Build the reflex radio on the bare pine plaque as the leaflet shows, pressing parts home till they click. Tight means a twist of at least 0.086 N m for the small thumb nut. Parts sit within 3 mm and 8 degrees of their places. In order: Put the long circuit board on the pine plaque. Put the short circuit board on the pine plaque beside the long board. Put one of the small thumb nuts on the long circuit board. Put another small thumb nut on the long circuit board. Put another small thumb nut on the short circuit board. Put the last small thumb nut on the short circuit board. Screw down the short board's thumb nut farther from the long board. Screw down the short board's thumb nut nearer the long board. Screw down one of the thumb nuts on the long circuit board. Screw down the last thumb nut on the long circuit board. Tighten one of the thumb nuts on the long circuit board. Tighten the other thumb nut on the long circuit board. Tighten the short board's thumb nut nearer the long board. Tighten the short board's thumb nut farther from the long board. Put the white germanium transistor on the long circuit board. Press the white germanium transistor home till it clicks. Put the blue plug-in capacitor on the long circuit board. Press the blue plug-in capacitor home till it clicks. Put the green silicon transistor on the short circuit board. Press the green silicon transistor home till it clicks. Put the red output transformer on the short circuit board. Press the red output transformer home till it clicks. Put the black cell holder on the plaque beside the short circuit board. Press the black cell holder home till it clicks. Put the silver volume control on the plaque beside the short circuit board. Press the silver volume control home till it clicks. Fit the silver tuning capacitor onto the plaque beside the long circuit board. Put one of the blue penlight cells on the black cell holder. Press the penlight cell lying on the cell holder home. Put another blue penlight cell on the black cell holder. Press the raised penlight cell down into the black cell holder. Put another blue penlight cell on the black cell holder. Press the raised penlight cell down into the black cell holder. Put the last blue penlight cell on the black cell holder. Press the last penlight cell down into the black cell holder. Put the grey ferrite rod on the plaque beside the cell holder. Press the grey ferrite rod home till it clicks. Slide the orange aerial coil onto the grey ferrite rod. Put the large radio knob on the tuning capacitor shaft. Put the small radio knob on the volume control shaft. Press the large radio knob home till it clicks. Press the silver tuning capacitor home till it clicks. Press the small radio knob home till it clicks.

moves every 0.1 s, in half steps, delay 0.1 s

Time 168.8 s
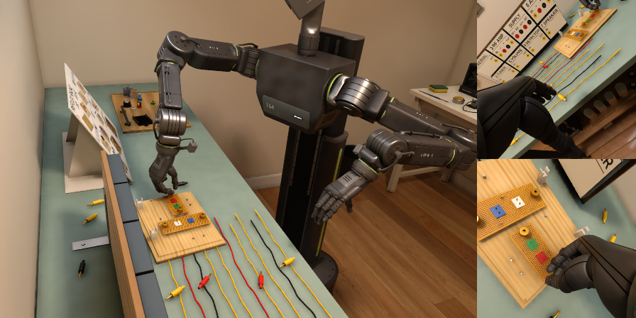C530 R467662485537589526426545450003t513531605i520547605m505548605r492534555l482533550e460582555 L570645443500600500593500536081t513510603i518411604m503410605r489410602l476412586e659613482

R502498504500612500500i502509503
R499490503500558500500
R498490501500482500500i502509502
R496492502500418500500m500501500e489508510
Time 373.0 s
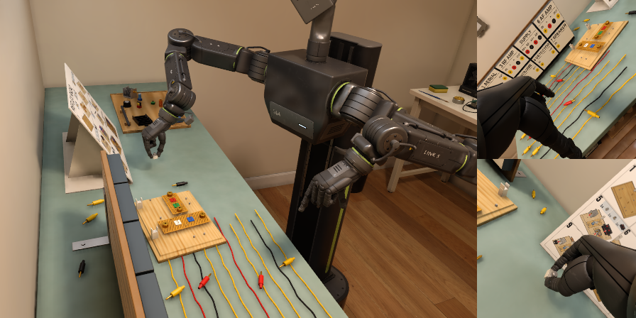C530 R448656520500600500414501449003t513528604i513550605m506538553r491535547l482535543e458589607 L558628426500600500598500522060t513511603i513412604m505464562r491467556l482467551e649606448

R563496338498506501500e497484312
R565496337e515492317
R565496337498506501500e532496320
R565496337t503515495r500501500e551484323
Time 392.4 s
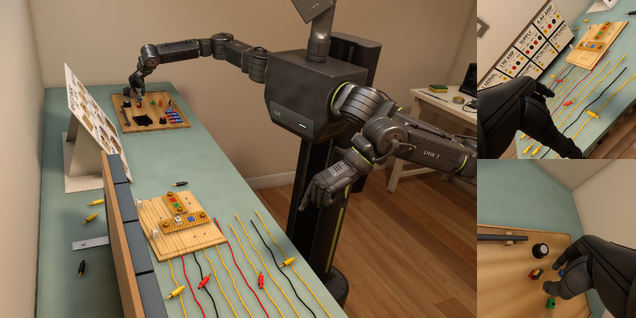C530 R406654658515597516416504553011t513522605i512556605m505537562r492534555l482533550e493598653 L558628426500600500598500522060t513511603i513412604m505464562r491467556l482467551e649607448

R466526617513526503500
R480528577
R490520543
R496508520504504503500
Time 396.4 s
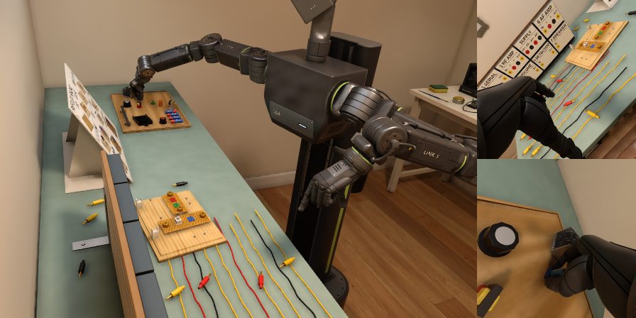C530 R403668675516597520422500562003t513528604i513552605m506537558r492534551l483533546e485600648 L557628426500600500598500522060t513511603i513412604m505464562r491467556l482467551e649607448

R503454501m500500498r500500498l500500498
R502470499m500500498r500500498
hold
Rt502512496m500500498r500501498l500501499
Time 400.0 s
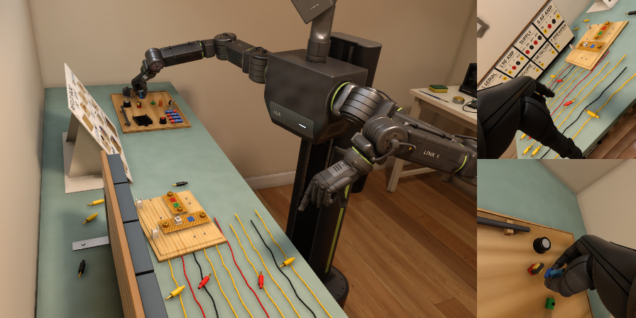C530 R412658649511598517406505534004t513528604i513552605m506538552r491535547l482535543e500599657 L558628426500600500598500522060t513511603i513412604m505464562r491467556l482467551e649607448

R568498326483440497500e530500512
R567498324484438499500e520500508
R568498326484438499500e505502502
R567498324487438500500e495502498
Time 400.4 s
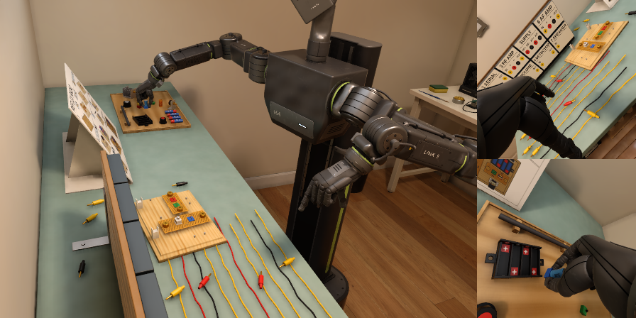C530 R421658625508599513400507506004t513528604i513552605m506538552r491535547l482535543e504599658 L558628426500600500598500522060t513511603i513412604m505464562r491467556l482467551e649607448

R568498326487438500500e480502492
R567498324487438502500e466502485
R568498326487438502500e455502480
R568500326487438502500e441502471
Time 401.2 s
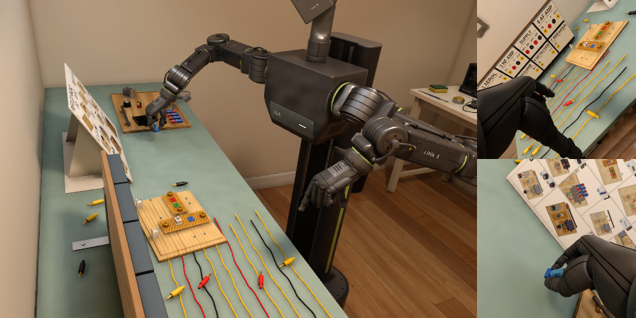C530 R442657567499600504421501439004t513528604i513552605m506538552r491535547l482535543e487599649 L558628426500600500598500522060t513511603i513412604m505464562r491467556l482467551e649607448

R568498326492438506500
R568500326492438506500
R568500326493438508500e396506375
R568498326493438508500e403502363
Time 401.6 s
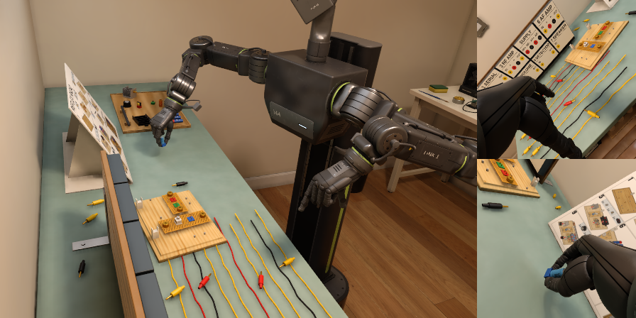C530 R451657543495600500442497419004t513528604i513552605m506538552r491535547l482535543e475600639 L558628426500600500598500522060t513511603i513412604m505464562r491467556l482467551e649607448

R568498326494438510500e412498354
R568498326496438511500
R571498327496438511500
R570498325496438511500
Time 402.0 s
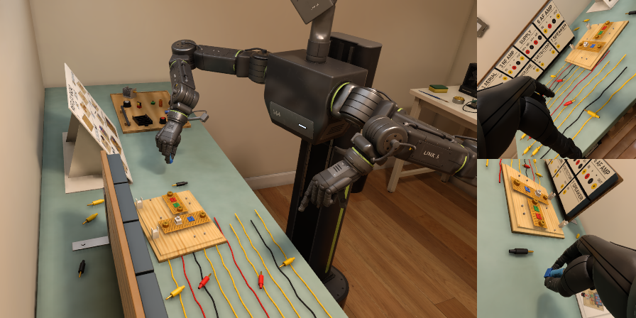C530 R461657516491599496471494404004t513528604i513552605m506538552r491535547l482535543e461600617 L558628426500600500598500522060t513511603i513412604m505464562r491467556l482467551e649607448

R571498327496438511500e469494324
R568498326497438513500e484488323
R569498328498438514500e500482319
R567498329498440514500
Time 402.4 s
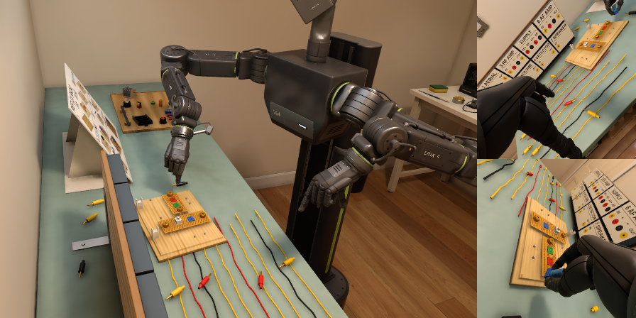C530 R472657486486599491509493401004t513528604i513552605m506538552r491535547l482535543e454599582 L558628426500600500598500522060t513511603i513412604m505464562r491467556l482467551e649607448

R566502336498442514500
R555512362499452512500
R543524397498462510500
R527522438
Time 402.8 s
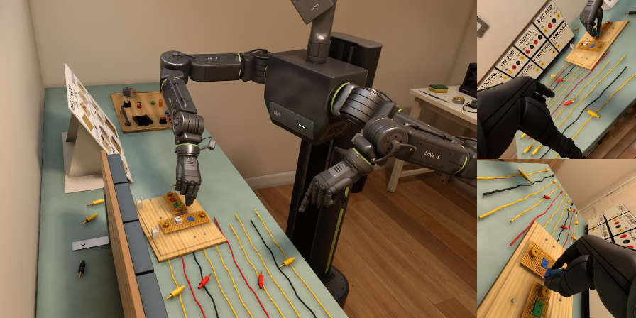C530 R481659463483598488536495407004t513528604i513552605m506538552r491535547l482535543e459599559 L558629426500600500598500522060t513511603i513412604m505464562r491467556l482467551e649607448

R515514471497488504500
R506506490
hold
hold
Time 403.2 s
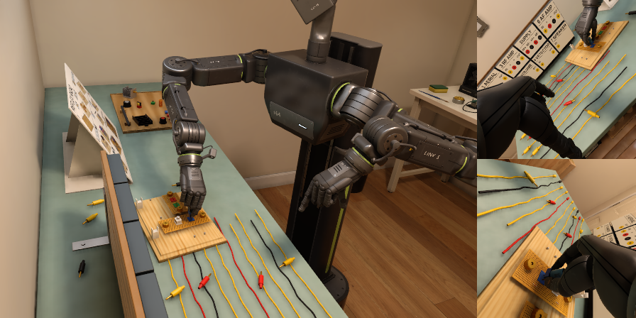C530 R483661459482597486541495409004t513528604i513552605m506538552r491535547l482535543e461600555 L558628426500600500598500522060t513511603i513412604m505464562r491467556l482467551e649607448

hold
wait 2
R500498504t500512496i502487495r500501500
R498498505
hold
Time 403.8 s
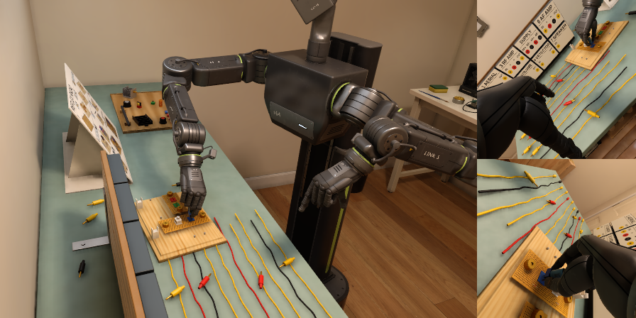C530 R483661459482597486541495409004t513528604i513551605m506538552r491536547l482535543e461600555 L558628426500600500598500522060t513511603i513412604m505464562r491467556l482467551e649607448

hold
hold
hold
R501500502502498499500
R499504503503498496500
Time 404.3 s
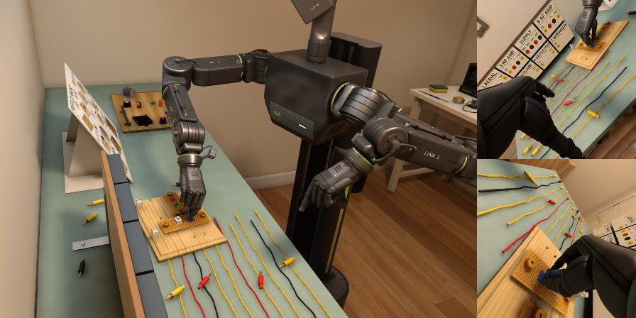C530 R483661459482597486541495409004t512528604i513551605m506538552r491536547l482535543e461600555 L558628426500600500598500522060t513511603i513412604m505464562r491467556l482467551e649607448

R499506503505498496500
R499508503
R501508502502500499500
R502508504
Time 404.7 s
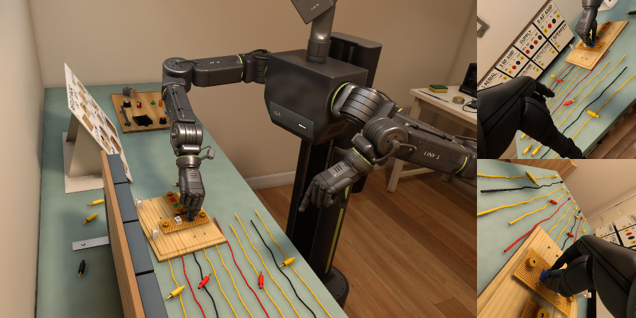C530 R483662459484598488542496409004t512528604i513551605m506538552r491536547l482535543e461601555 L558628426500600500598500522060t513511603i513412604m505464562r491467556l482467551e649607448

R502506504
hold
hold
hold
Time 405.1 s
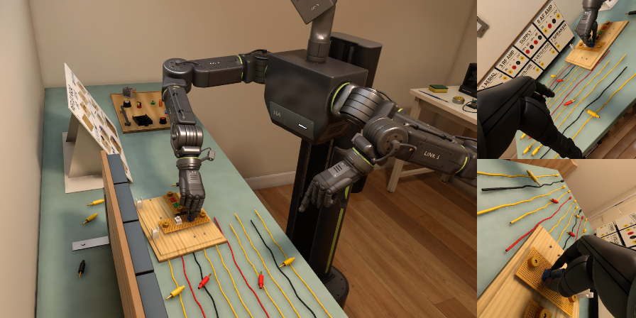C530 R483663459484598488542496409004t512528604i513551605m506538552r491536547l482535543e461602554 L558628426500600500598500522060t513511603i513412604m505464562r491467556l482467551e649607448

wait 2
Rt502509498i502491498
Rt500502499i500497499
Rt500499500i500501500
Rt500498500
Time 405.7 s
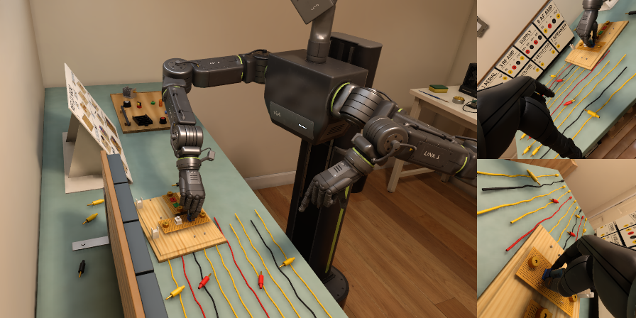C530 R483663459484598488542496409005t512528604i513552605m506538552r491536547l482535543e461602554 L558628426500600500598500522060t513511603i513412604m505464562r491467556l482467551e649607448

Rt500498500i500502500
Ri500501500
R499498503501498497500
R498496501508496489500t500499500
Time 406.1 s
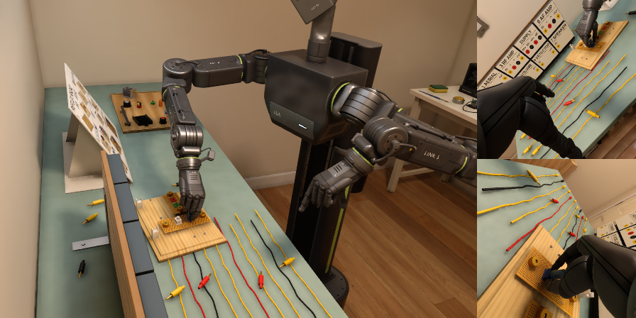C530 R483663459484598488542496409008t512525604i513554605m506538552r491536547l482535543e461602554 L558628426500600500598500522060t513511603i513412604m505464562r491467556l482467551e649607448

R495492498515492481500t500498500m500499504r500498502l500498502
R496488497521490474500e512512479
R496486497521488474500
R499488498513492480500m500499502r500500502l501500501
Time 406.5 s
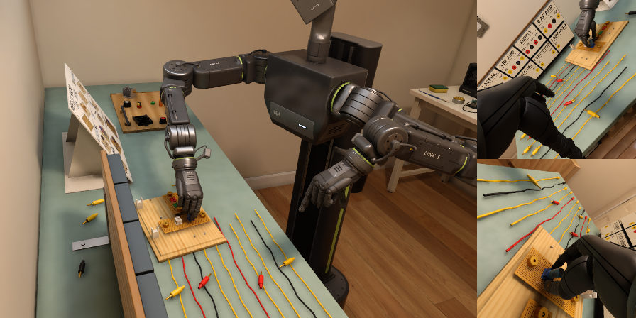C530 R482663459493600496545499411009t512524604i513555605m506537556r491534549l482533544e463603552 L558628426500600500598500522060t513511603i513412604m505464562r491467556l482467551e649607448

Rt501500500m500500504r500501504l500501503
R501496502502498495500i500501500m500500504
Rm499500504r500500503l500500503
hold
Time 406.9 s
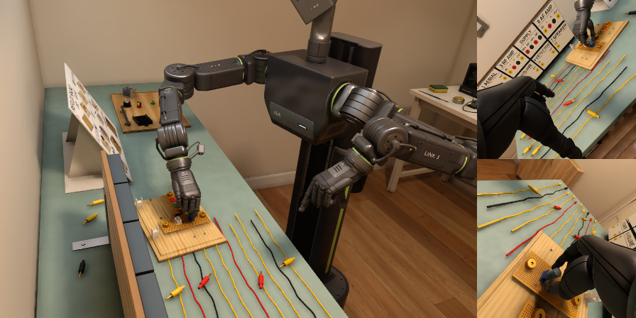C530 R482662458500600500548500412010t512523604i513555605m506537559r492535552l482534547e463604551 L558628426500600500598500522060t513511603i513412604m505464562r491467556l482467551e649607448

Rm500500502r500500502
Rr500500502l500500501
Rt500503500i500498500l501500502
Rt500504500i500496500m500500501
Rt500504500
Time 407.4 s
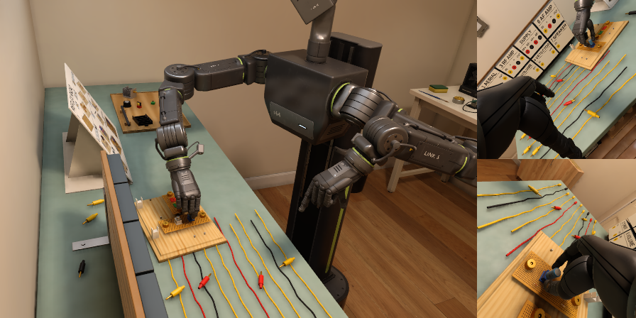C530 R482662458500600500548500412008t513525604i513555605m506537562r492534555l482533549e463605551 L558628426500600500598500522060t513511603i513412604m505464562r491467556l482467551e649607448

Rt500504500i500496500
Rt500504500i500496500
Ri500496500
Rt500503499i500497499
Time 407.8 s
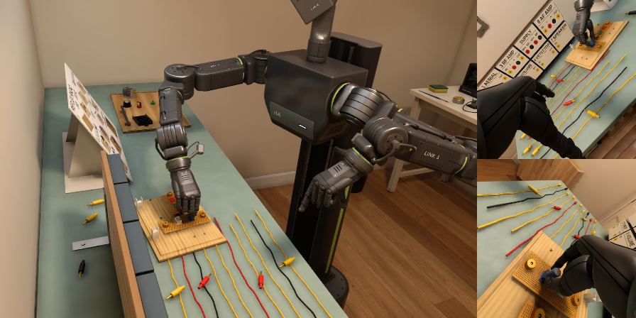C530 R482662458500600500548500412003t513528605i513551606m506536562r492534555l482533550e463605551 L558628426500600500598500522060t513511603i513412604m505464562r491467556l482467551e649607448

Rt501509497i502490497m500500498r500500499l500500499
Rt502516494i503484493m500500497r500500497l500500498
Rt502517493i503484493
R502500504t502517493i503483493m500500497l501500498
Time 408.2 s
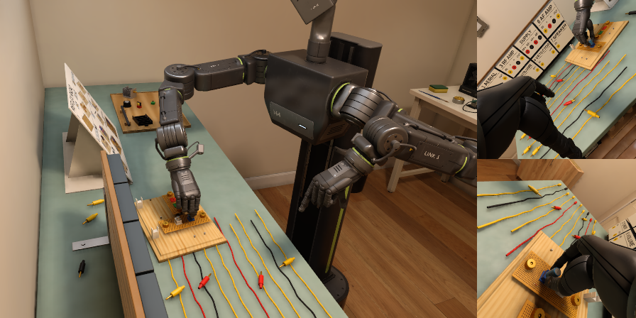C530 R482662458500600500548500412001t513529604i513550605m506537560r492534553l482533549e463605551 L558628426500600500598500522060t513511603i513412604m505464562r491467556l482467551e649607448

R502506504m500500497r500500498l501500498
R502510504r500500498
R502516504t502516494m500500497r500500498l500500498
R501520502
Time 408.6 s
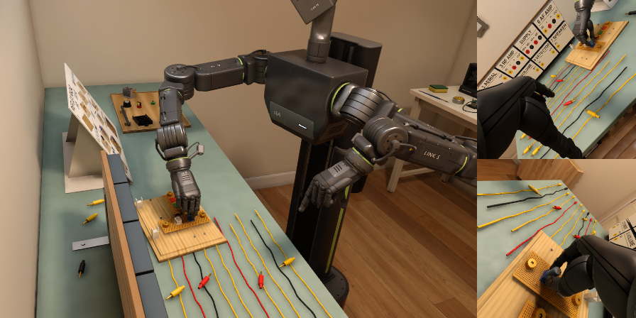C530 R482662458500600500548500412000t512530603i515550605m506537557r492534551l483533546e463605551 L558628426500600500598500522060t513511603i513412604m505464562r491467556l482467551e649607448

R501524502m500500497r500500498l500500498
R501526502
R502528504
R500526504m500501499r500501498l500501499
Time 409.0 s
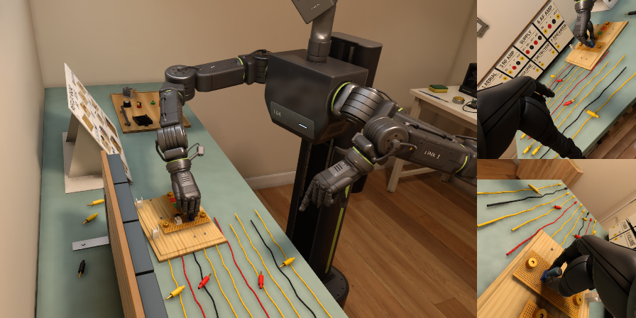C530 R482663458500600499548499412000t512530604i515549605m506537554r492534549l482533544e464606550 L558628426500600500598500522060t513511603i513412604m505464562r491467556l482467551e649607448

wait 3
R500516504
R500508504
R500502504
R500496504
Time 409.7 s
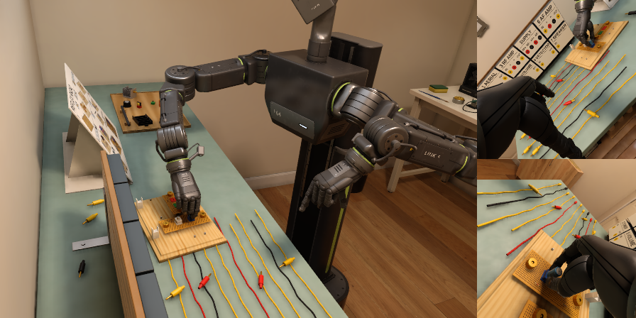C530 R482663458501600500548499412001t512530604i515549605m506538553r492535548l482534544e464606550 L558628426500600500598500522060t513511603i513412604m505464562r491467556l482467551e649607448

R500494504
hold
hold
hold
hold
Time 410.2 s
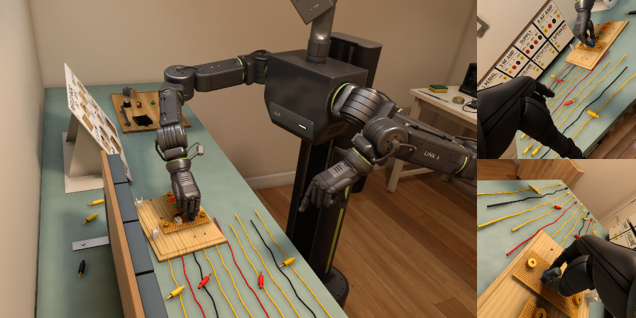C530 R482662458501600500548500412001t512530604i515549605m506538553r492535548l482534544e463605551 L558628426500600500598500522060t513511603i513412604m505464562r491467556l482467551e649607448

hold
R500496504
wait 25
Rt501512496i500488495r500501499l500501499
Rt500503499i500496499r500501500l500501500
Rt500499500i500501500r500499500l500500501
Rt501499500i501501500r500499500l500499501
Rt501499500i501502500l500499500
Rt500499500
Rt500499500i500501500
hold
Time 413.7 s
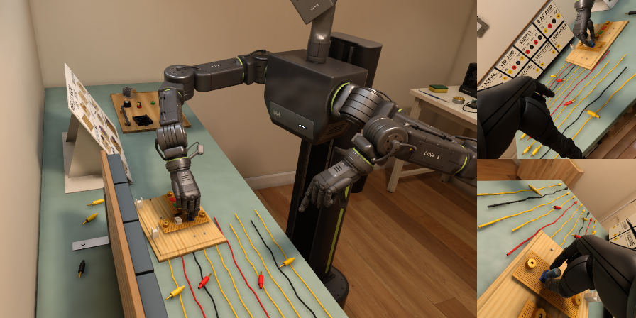C530 R482662459500600500548500412005t512527604i515552605m506538553r492534547l482534543e463605551 L558628426500600500598500522060t513511603i513412604m505464562r491467556l482467551e649607448

R501492502t500499500m500500501r500500501l501500501
R501464502t501498500i499501500m500499505r500501504l500500501
R502434504i498501500m500499506r500499504l501499504e496460502
R502416504i498501500m500499506l500499504
R502416504m500500504r500498503l500499503
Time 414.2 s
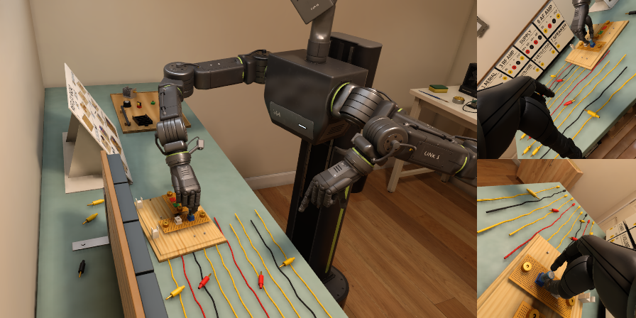C530 R482654459500600500548500412007t513525604i514553605m506536559r492534551l482533547e463601551 L558628426500600500598500522060t513511603i513412604m505464562r491467556l482467551e649607448

R501440502i499501500
Rm500500502r500500502l500500501
Rr500501503l501500502
hold
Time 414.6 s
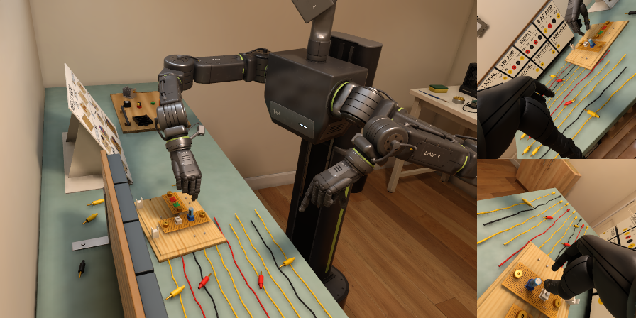C530 R482647459500600500548500412008t513525604i513554605m506536562r492533553l482533548e463597552 L558628426500600500598500522060t513511603i513412604m505464562r491467556l482467551e649607449

hold
hold
R502498504
B498497500
B491489500
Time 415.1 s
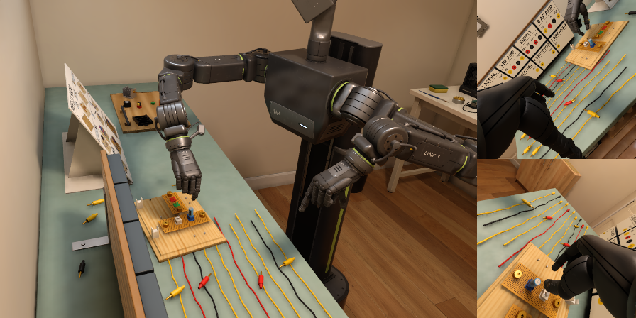C530 R482647459500600500548500412008t513525604i513554605m506536562r492534556l482533550e463597552 L558628426500600500598500522060t513511603i513412604m505464562r491467556l482467551e649607449

B480477501
B471466501
B467460501
B468461501
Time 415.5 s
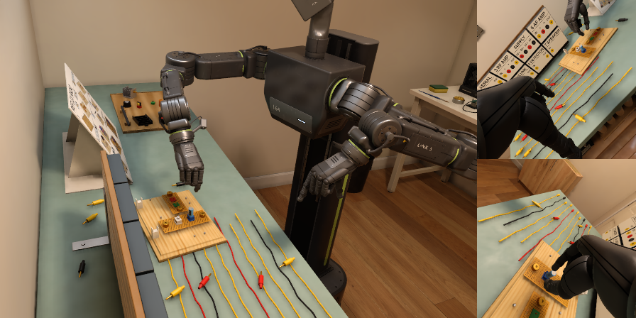C530 R483647472500600500548500412008t513525604i513554605m506536562r492534556l482533550e463597563 L559628440500600500598500522060t513511603i513412604m505464562r491467556l482467551e650607460

B474468501
B483479501
hold
hold
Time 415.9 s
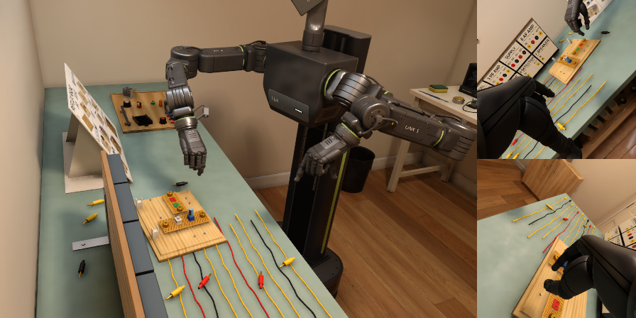C530 R484647489501600500548500412008t513525604i513554605m506536562r492534556l482533550e464597580 L559628457500600500597500523060t513511603i513412604m505464562r491467556l482467551e651607478

hold
hold
hold
hold
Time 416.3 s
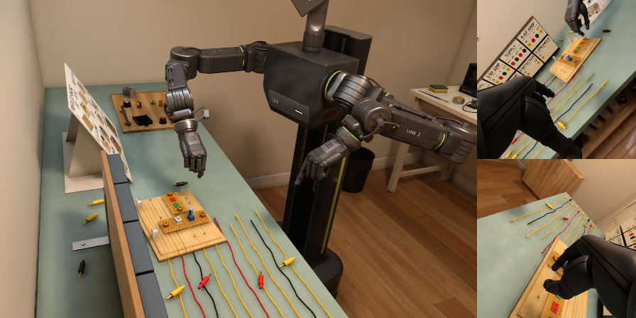C530 R484647487500600500548500412008t513525604i513554605m506536562r492534556l482533550e463597580 L559629455500600500597500523060t513511603i513412604m505464562r491467556l482467551e651607478

hold
hold
hold
hold
